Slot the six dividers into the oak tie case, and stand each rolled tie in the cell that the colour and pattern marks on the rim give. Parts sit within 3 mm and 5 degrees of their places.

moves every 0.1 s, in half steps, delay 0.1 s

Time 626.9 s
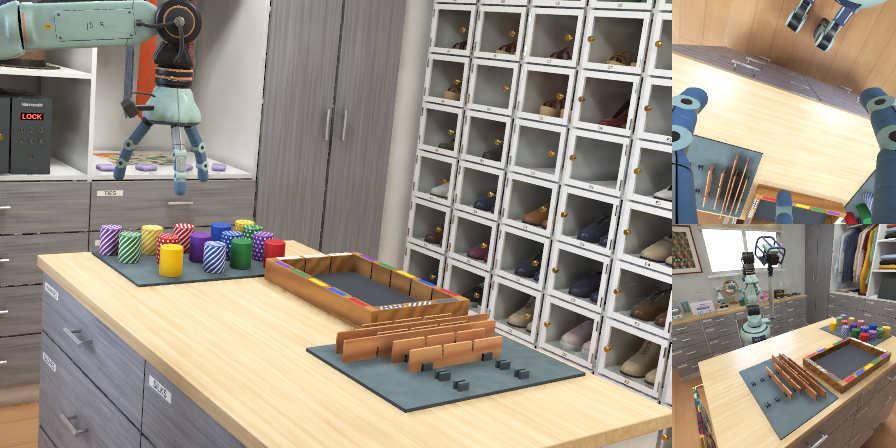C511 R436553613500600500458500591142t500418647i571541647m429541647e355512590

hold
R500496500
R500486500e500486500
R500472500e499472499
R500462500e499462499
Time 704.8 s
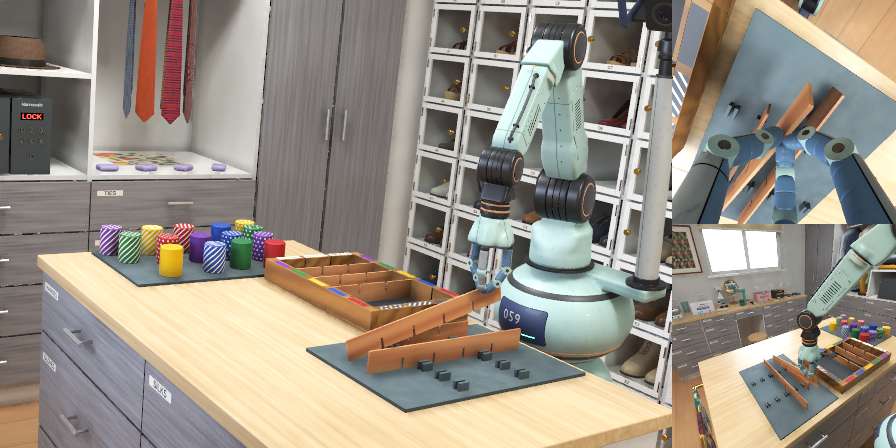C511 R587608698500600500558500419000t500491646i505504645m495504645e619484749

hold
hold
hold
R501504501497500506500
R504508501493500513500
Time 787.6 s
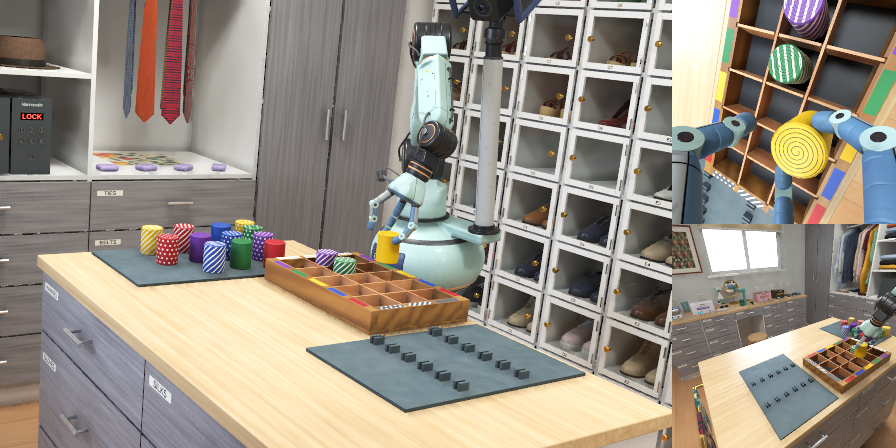C511 R538601770459590484584544533059t500463646i533518647m467518647e559488846

R506530500m508500499
hold
R499502501
Ri492500498
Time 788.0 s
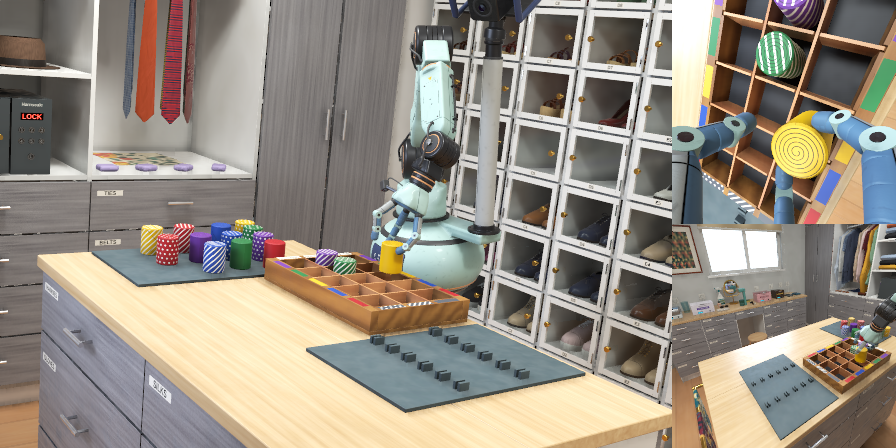C511 R540606770460590484584543533059t500463646i533518647m467519647e559490842

Rm508498499
hold
R500514500499500501500
R500536500497500503500m509498498
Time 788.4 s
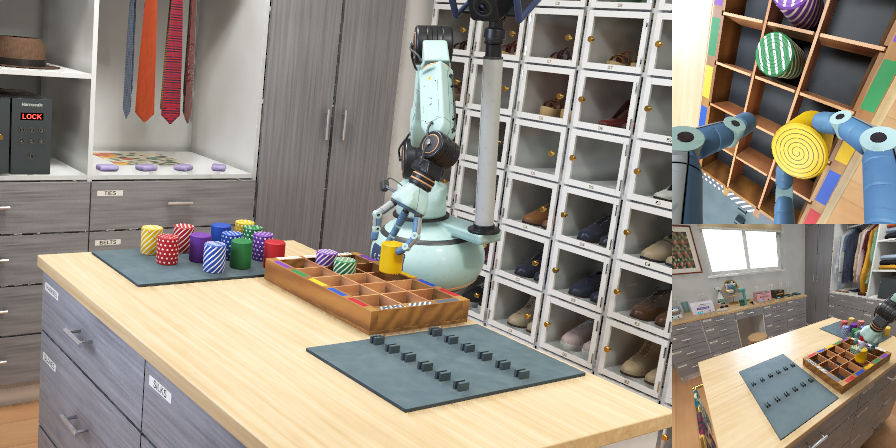C511 R539606770460590484584544533059t500463646i532519647m467519647e559490842

R499552499496500502500i492499498
R500556497m509497498
R500548500
R501530501t500498500m508498498
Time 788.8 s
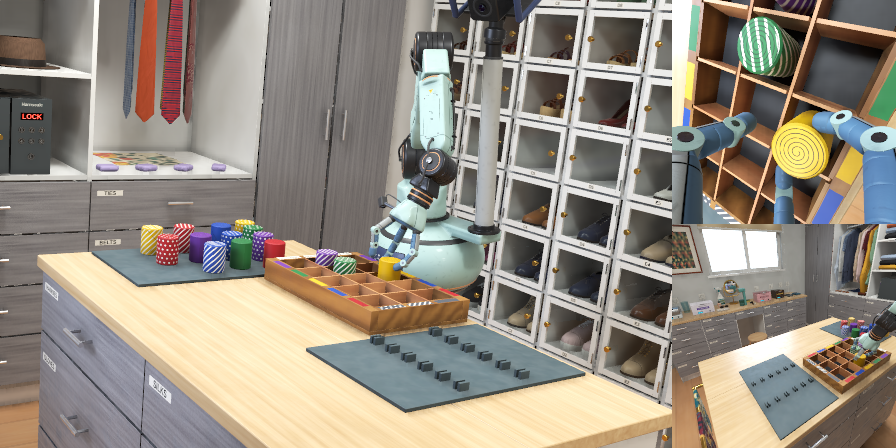C511 R539618770459589482583545532059t500463646i533519647m467519647e560494836

R501514501t500491500i500503499m501503498
Ri501504499m500504498
Ri502505500m499504499
Ri503504500m498504500
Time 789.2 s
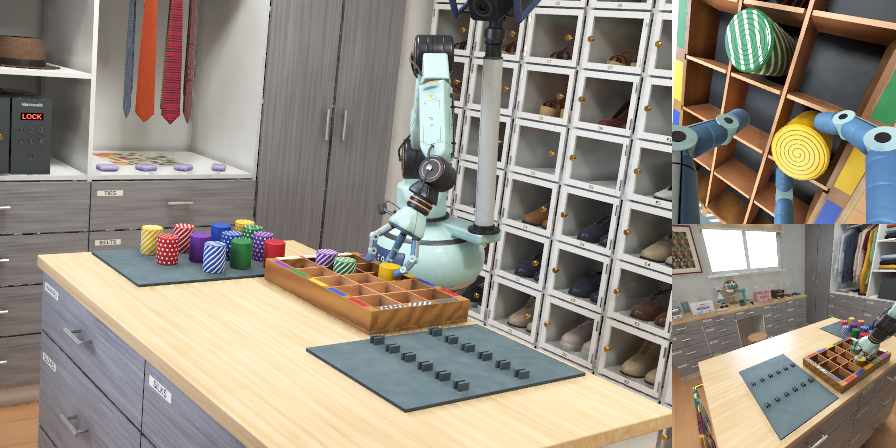C511 R539620770459589482583545532067t500456646i534521646m466521645e560496833

Ri503502500m497503500
Ri504500500m496501500
Rm496500501
Ri503499501m497499501
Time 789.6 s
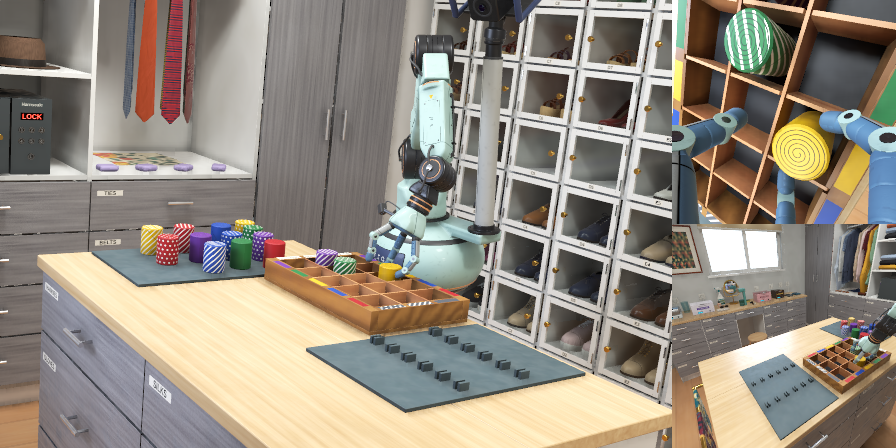C511 R540620770459589482583545532073t500454646i537524646m463523646e560496833

hold
hold
R500474500t500499500i501500500m499500500
R494446500
R472436507500502500500
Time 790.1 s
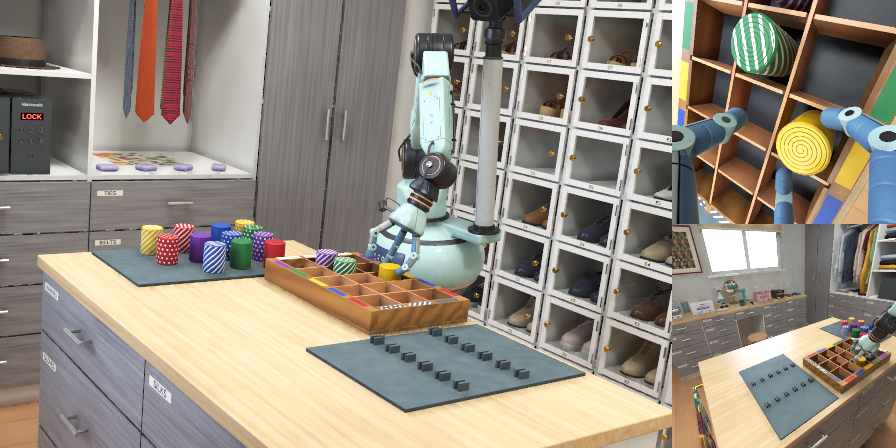C511 R539616770459589482583545532076t500454646i540523647m461523646e560495835

R447444516500504500500
R422466523501506499500
R403488528501508499500
R398500528501508499500
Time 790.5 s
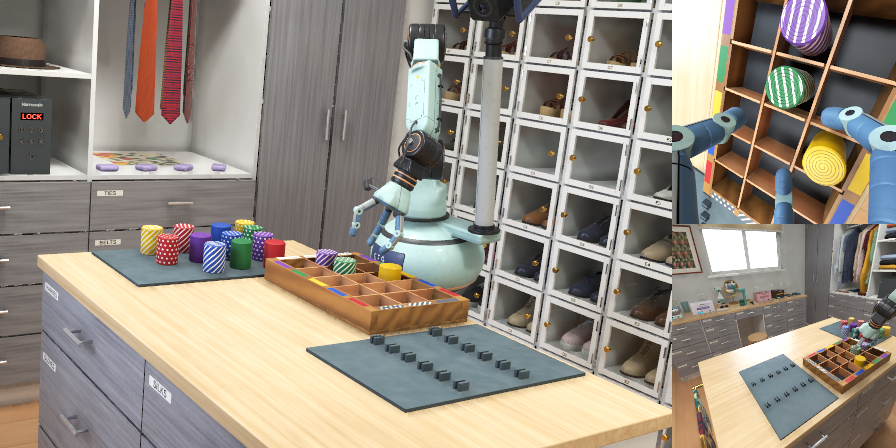C511 R529607773459590483585544530076t500454646i540523647m460523646e555489844

R398500528500508500500
R398500528500508500500
R396500530501508501500
R398500531501508501500
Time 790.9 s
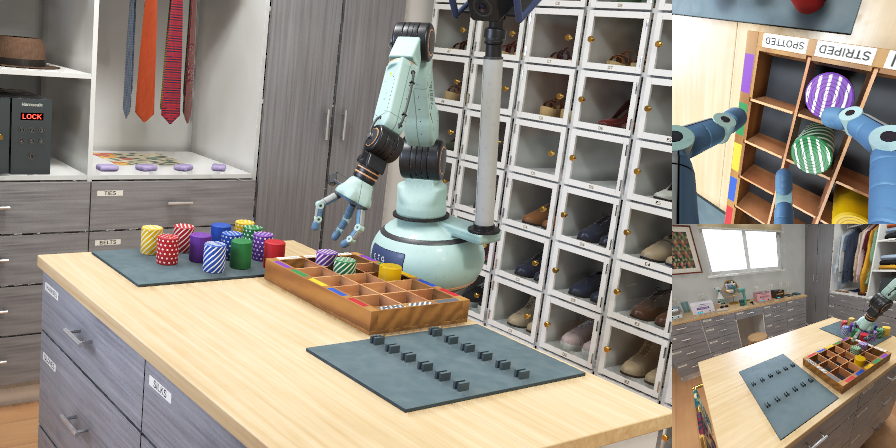C511 R503607780459590487587543524076t500454646i540523647m460523646e547489847

R399500530500508500500
R398498528500508500500
R396500530500510500500
R398500528500510500500
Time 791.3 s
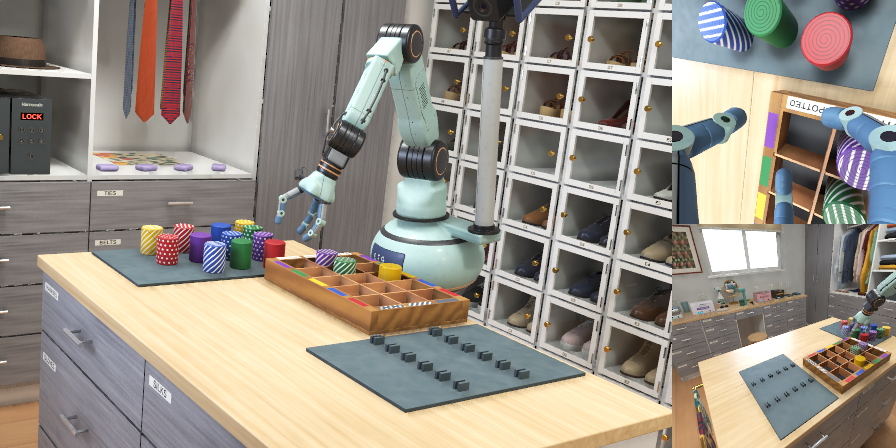C511 R480607787459591489589542519076t500454646i540523647m460523646e538490849

R399500530501508499500
R396500530503508500500
R399500530501508501500
R398500528500508500500
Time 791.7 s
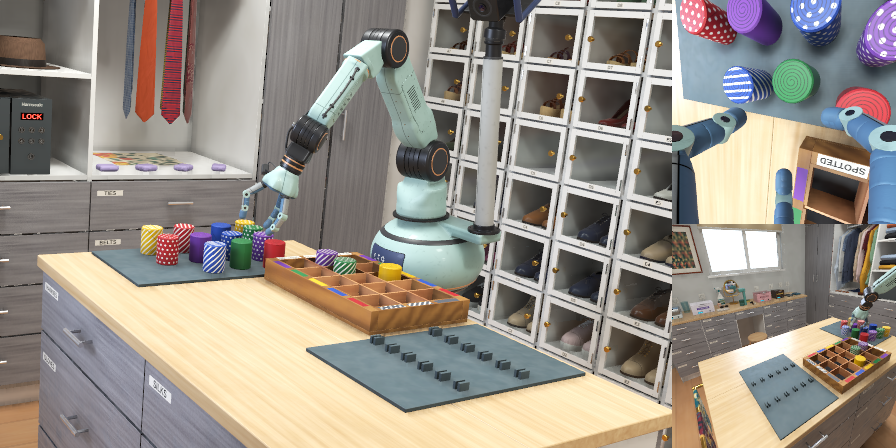C511 R458607794459591493590541514076t500454646i540523647m460523646e529494849

R398498528500508500500
R396500530500508500500
R399500530500508500500
R399500530501508501500
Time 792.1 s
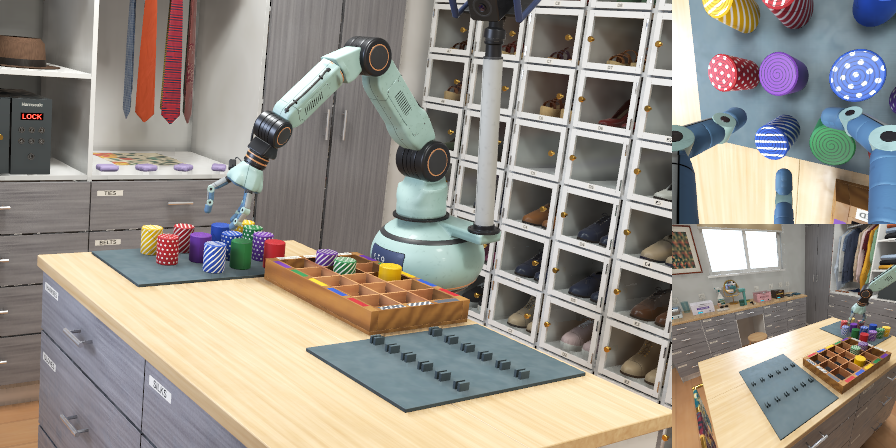C511 R435607800460592496591540508076t500454646i540523647m460523646e518501849

R401500528501508501500
R398500528500508500500
R396500530500508500500
R399500530500508500500
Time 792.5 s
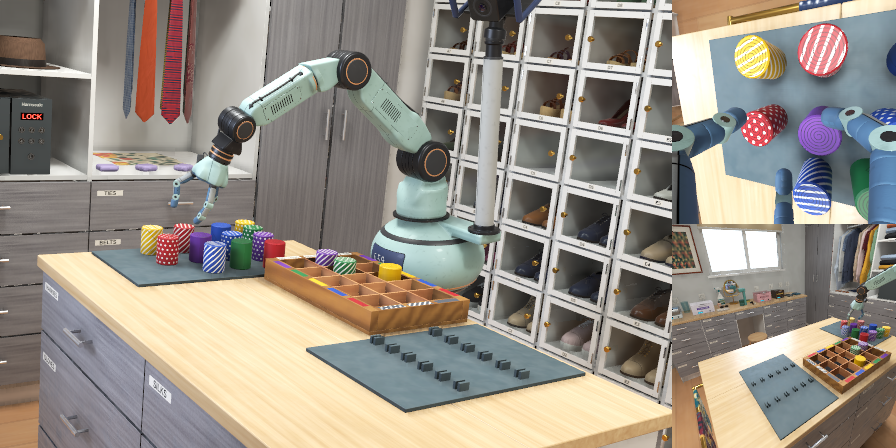C511 R413607807461592499592539503076t500454646i540523647m460523646e505511850

R401500528500508500500
R403506528500508503500
R413512523500506503500
R443522515
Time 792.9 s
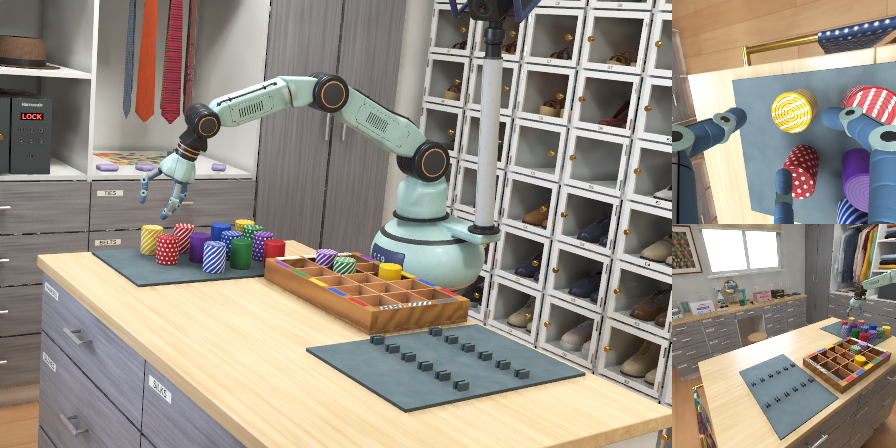C511 R392608814461592501592539497076t500454646i540523647m460523646e493527851

R473532505499502501500
R492520500
R497506500
hold
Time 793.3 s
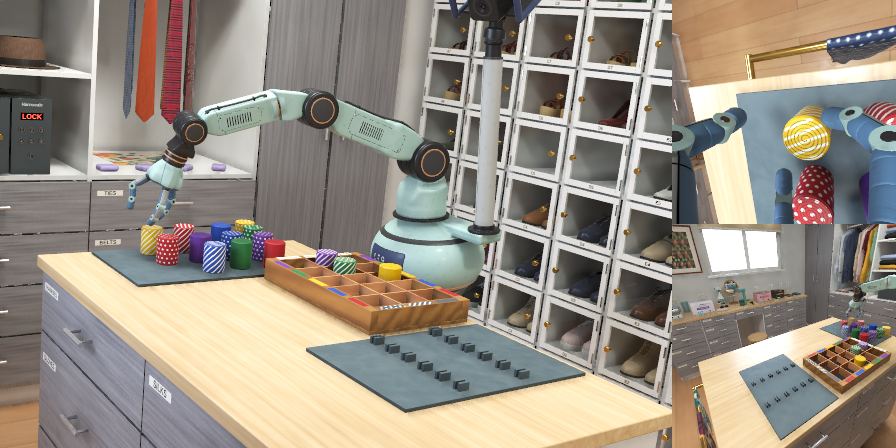C511 R386612815461592501592539496077t500454646i540523647m460523646e487538851

hold
R500516500
R503532500
R503538500
R500532500t500505500i496498500m504498500
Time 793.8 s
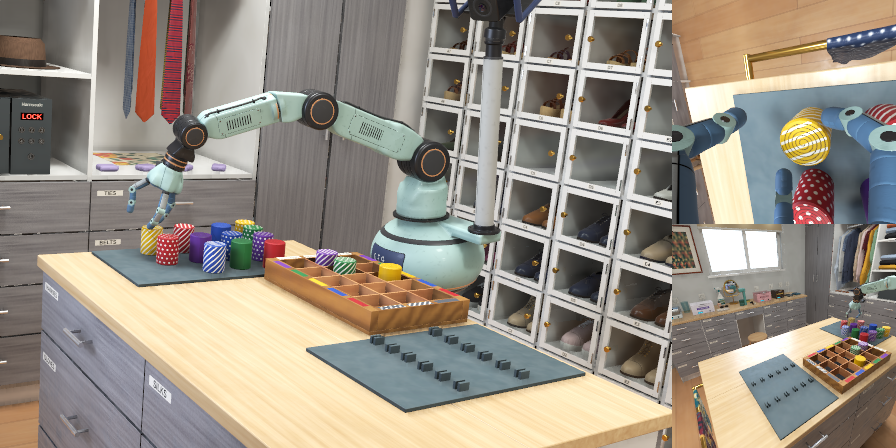C511 R386616815461592501592539496077t500454646i540523647m460523646e487539851

R500520500
R500508500t500505500i496498500m504498500
R500502500t500505500i496497500m504498500
Rt500505500i496497500m504498500
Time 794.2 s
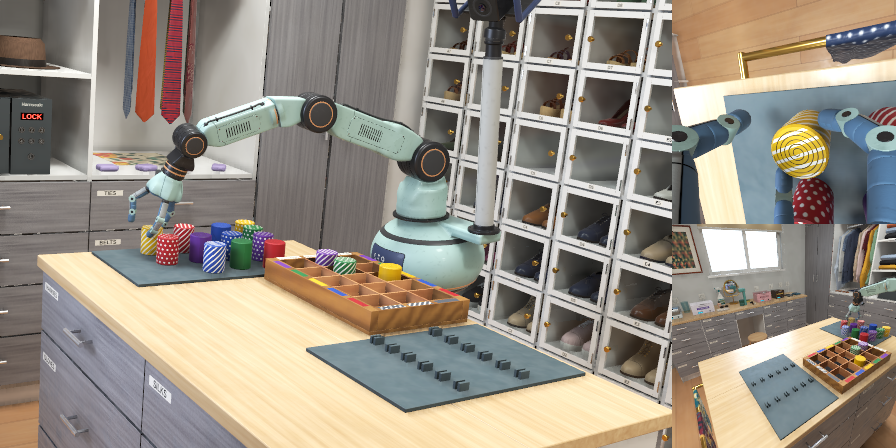C511 R386621815461592501592539496069t500458646i537521647m463521646e486541851

Rt500501500i498499500m501499500
Rt500504499i494497499m506496499
Rt500508498i490494497m510494497
Rt500509498i488493497m512493497
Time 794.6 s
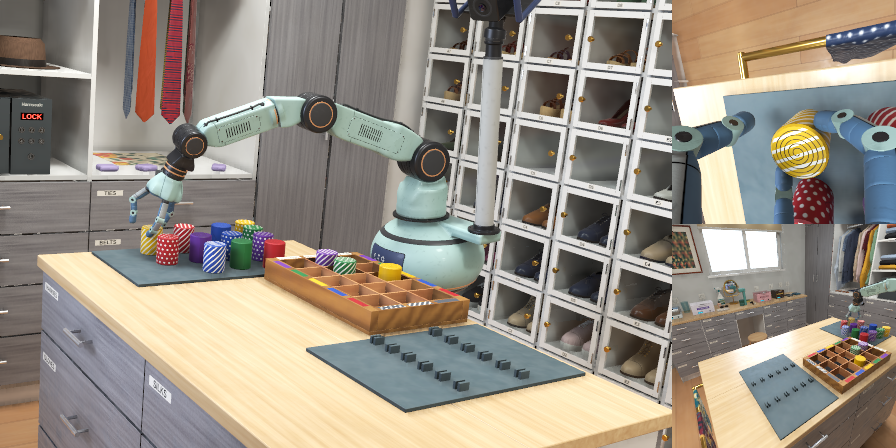C511 R386621815461592501592539496061t500462646i534519647m466519646e486541851

Ri489495497
Rt500495502i499503501m501503501
R500488500t500493502
R500462500i499505501m501505501
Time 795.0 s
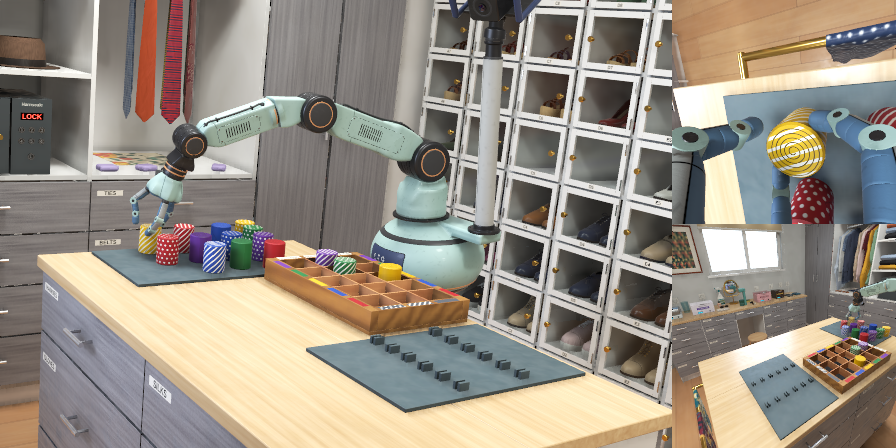C511 R386621815461592501592539496053t500469645i533515646m467515646e486541851

R500432500
R500408500m502502500
R515412492i497500499m503501500
R547438481m503500500
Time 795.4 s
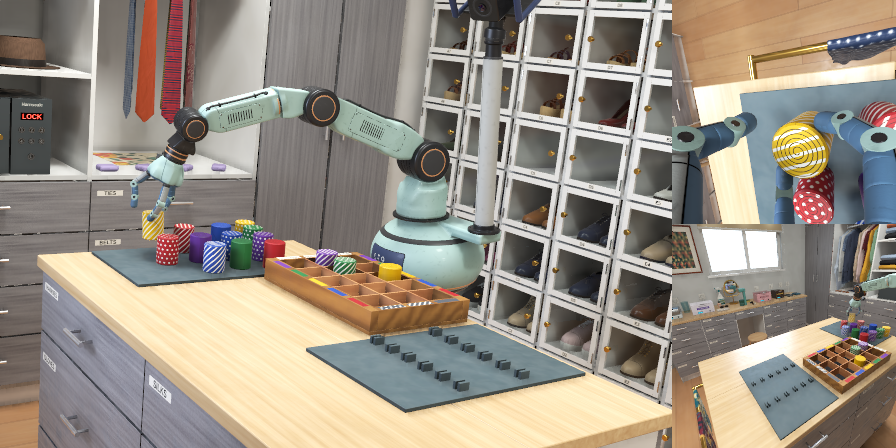C511 R386607815461592501592539496061t500463647i534520647m466520647e488536851

R578466469501498499500i497499499m503499499
R595486462i497499499m504498499
R599498461501498499500i497498499
R602500461500498500500i496498499m504498499
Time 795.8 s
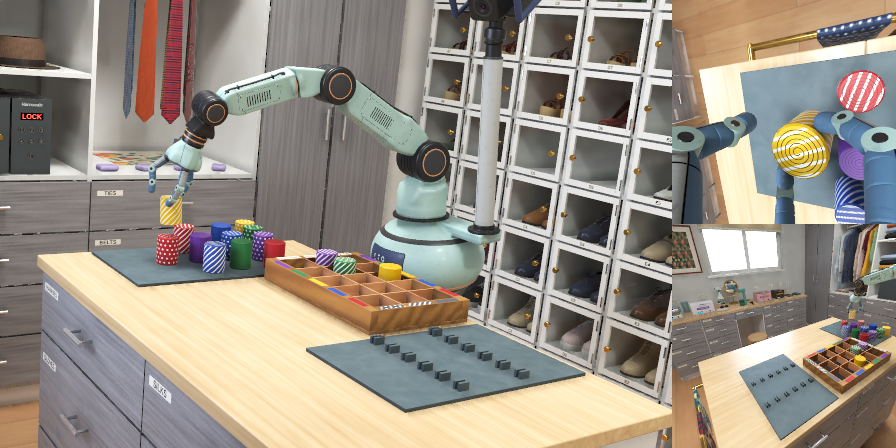C511 R401598809461592501592539497060t500463647i533520647m467520647e498519850

R599500461500498500500m504498499
R599498461501496499500m504498499
R600500459m504498499
R600500459500498497500i495498499m505498499
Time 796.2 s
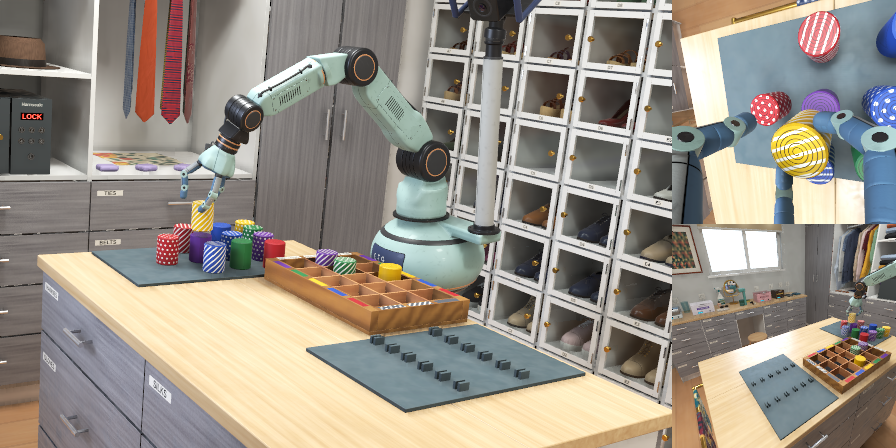C511 R420599801460592501592540498060t500463647i533519647m467519647e511507848

R602500461500498497500
R599500461500498500500
R598500462500496500500
R600500459
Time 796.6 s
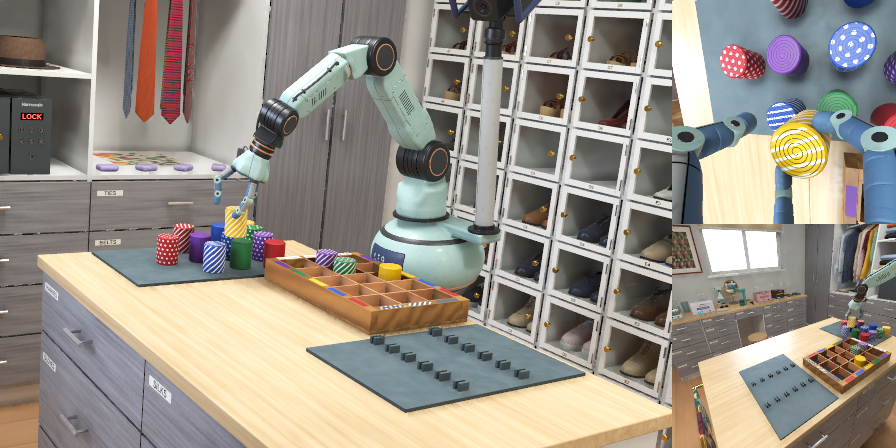C511 R445599791460592500592540500059t500463647i533519646m467518647e522500846

R600498459500498497500i494498499m506499499
R602500461
R598500462501498499500
R599500461501496499500
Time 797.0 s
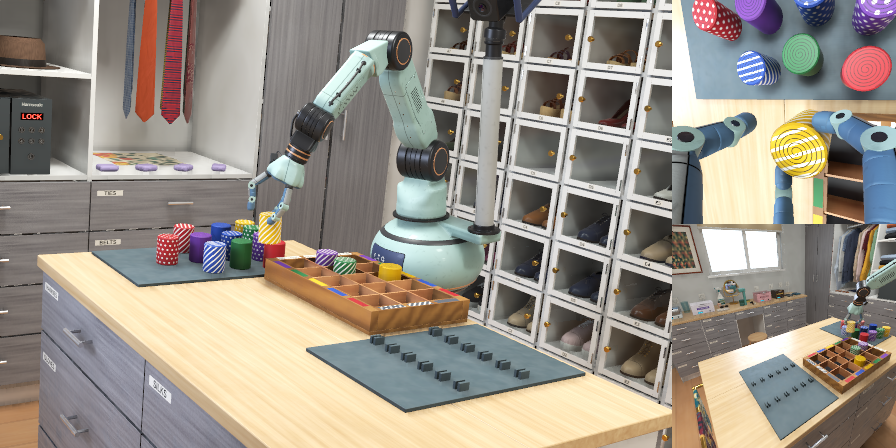C511 R467598782461592499592539502059t500463647i533518646m467518647e532495845

R599500461
R597500459499496499500
R599500461i493499500
R599500461501498499500m507499499
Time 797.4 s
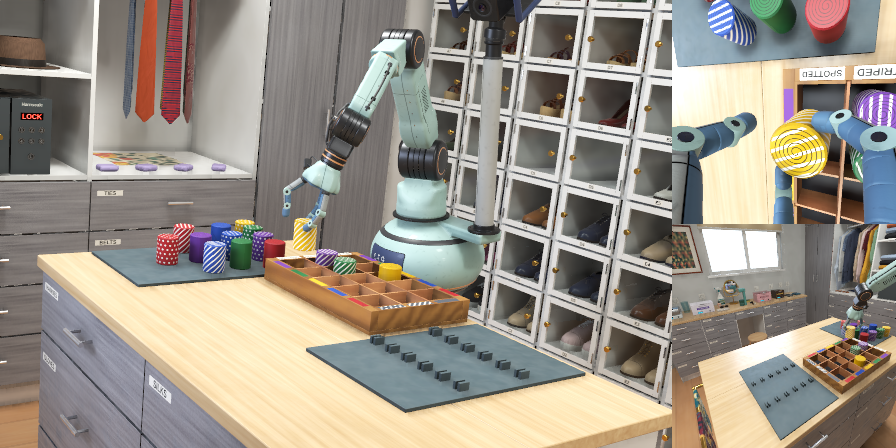C511 R489599773461592498592539504059t500463647i533518646m467518647e541494842

R599500461501498499500
R600500459500496500500i493499499
R591506464
R574516470i493499498
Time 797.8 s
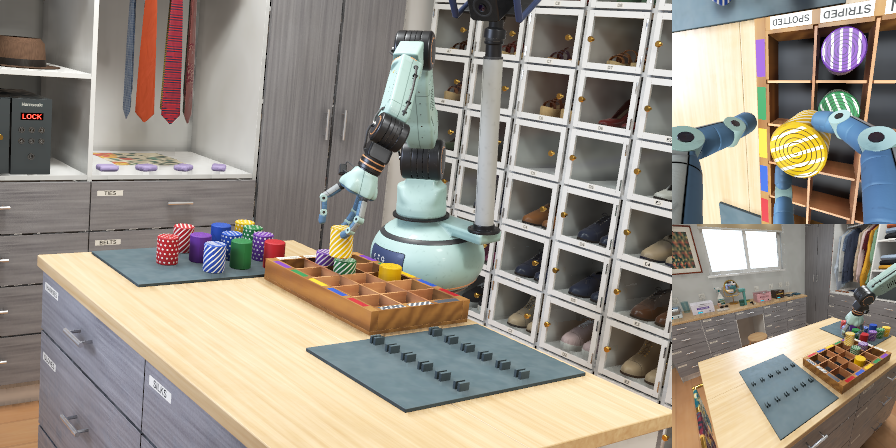C511 R511598765460592498592540506059t500463647i533518647m467518647e549494838

R553528478
R526536489m508499499
R507534498
R500516500499498499500i493500498m508499498
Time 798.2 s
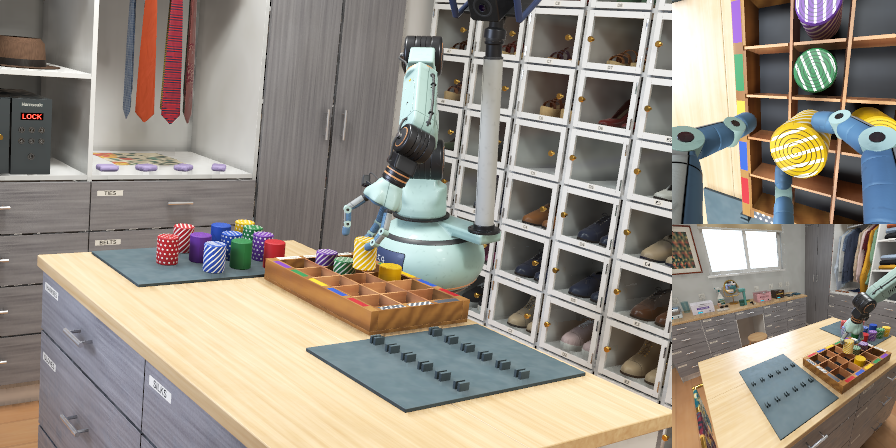C511 R523604760460592498592540507058t500463647i532518647m467519647e553497832

hold
hold
Ri492499498
hold
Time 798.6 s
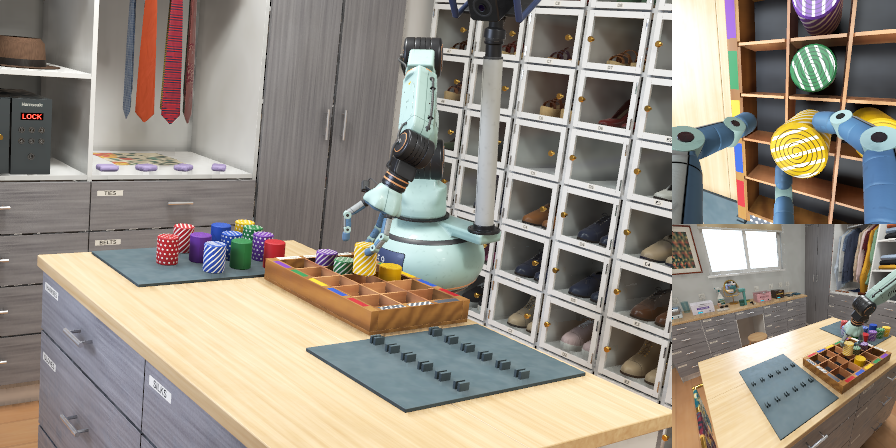C511 R523606760461592497592539507059t500463647i533519647m468518646e553498832

R500512500
R500532500499500504500
R500548500m508499498
R501554499500500503500
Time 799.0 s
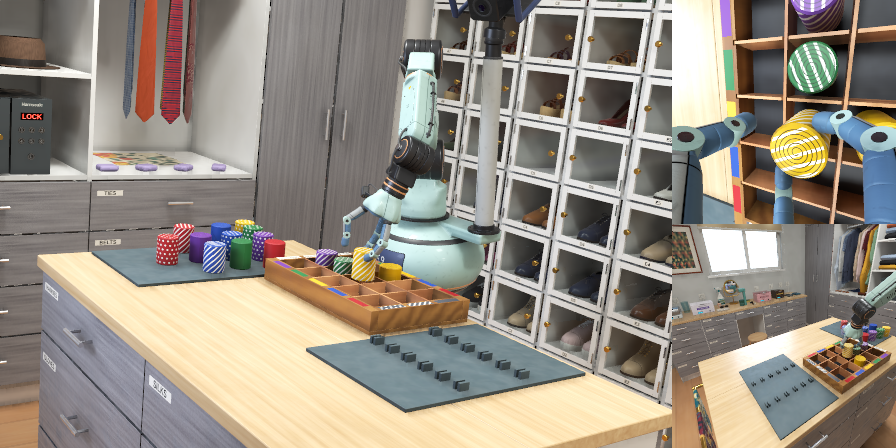C511 R523611760459591496591541507058t500463647i533519646m467518646e553499830

R500552500i492499498
R500534500
R500518503t500491500i499503499m500504499
Ri501504499m499505499
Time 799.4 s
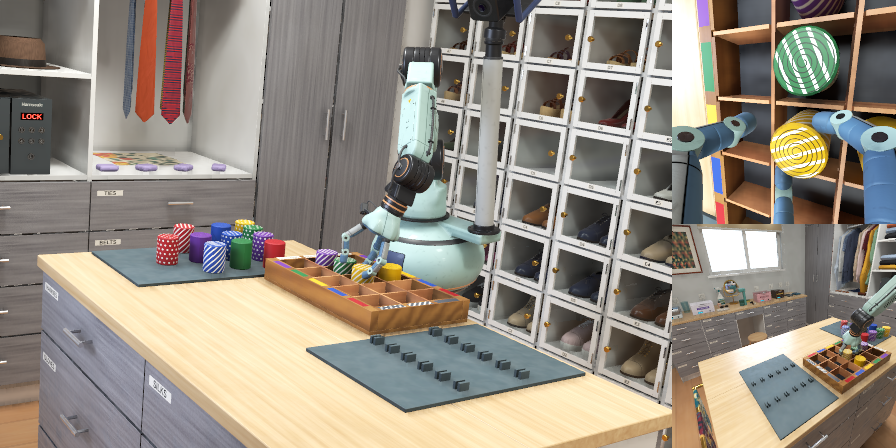C511 R523620759458591497591542507059t500463647i533519646m467518646e553504825

Ri502505500m498505500
Ri503504500m498504500
Ri503503501m497503501
Ri504500501m496500501
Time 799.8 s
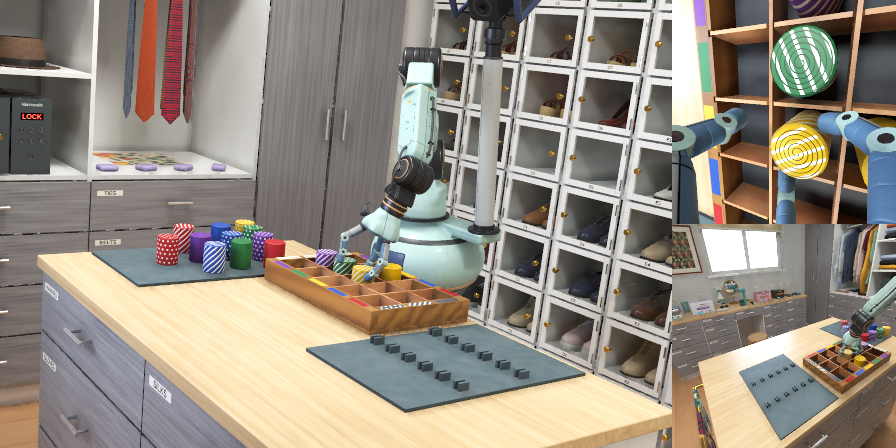C511 R523621760459591497591542507070t500455646i535524646m465524646e553504825

Ri504499501m496499501
hold
hold
R499472499t500499500i501500500m498500500
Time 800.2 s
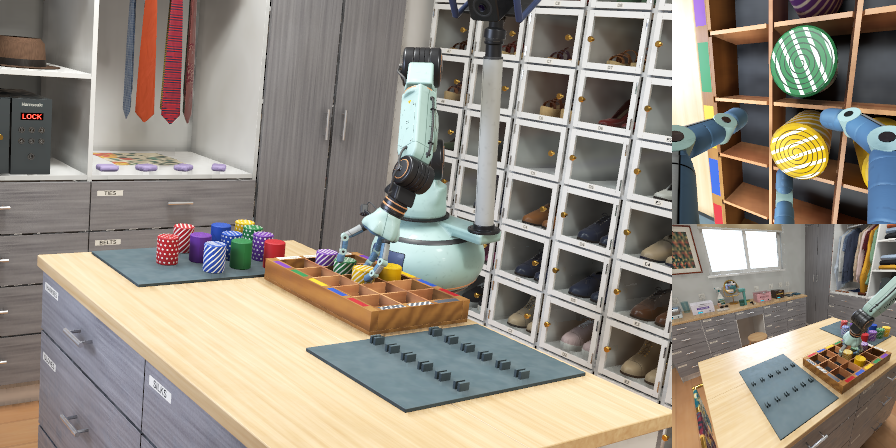C511 R523621760459591497591542507074t500454647i539523647m461523647e553504825

R494444500
R472436510
R444446516500502500500
R417470522500504500500
